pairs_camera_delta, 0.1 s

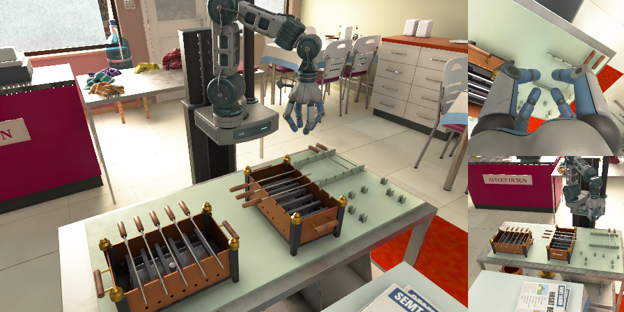R 238 -101 1052, 3 88 48, 99 -10 12, 36, tips 0 -27 157, 28 0 157, 0 27 157, -27 0 157. Base. Camera 623, -3 -87 -49

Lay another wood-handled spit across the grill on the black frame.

position x=+35 y=-26 z=+49 rotation rx=+0.8 ry=+9.1 rz=+5.2 grip=+1 thumb thumb_x=+0 thumb_y=+0 thumb_z=+0 index index_x=+0 index_y=+0 index_z=+0 middle middle_x=+0 middle_y=+0 middle_z=+0 ring ring_x=+0 ring_y=+0 ring_z=+0 | base forward=+0 left=+0 turn_left=+0.0
